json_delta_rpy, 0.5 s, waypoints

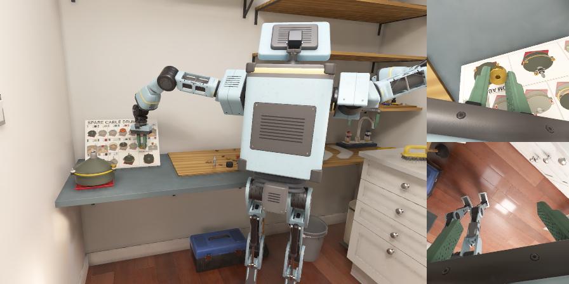R 326 -348 1117, 0 0 -100, 0 -100 0, 110. L -5 804 937, -1 -1 -100, -16 99 0, 23. Base. Camera -1239 -135 1359, 90 36 -25, 38 -93 3

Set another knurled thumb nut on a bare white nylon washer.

{"right": {"position": {"x": 0.0, "y": -0.1, "z": 0.2}}, "left": {"position": {"x": -10.9, "y": 19.5, "z": 1.7}, "rotation": {"roll": 0.2, "pitch": 0.2, "yaw": 0.9}, "grip": 0.11}, "base": {"forward": -0.1, "left": 0.1, "turn_left": 0.0}}
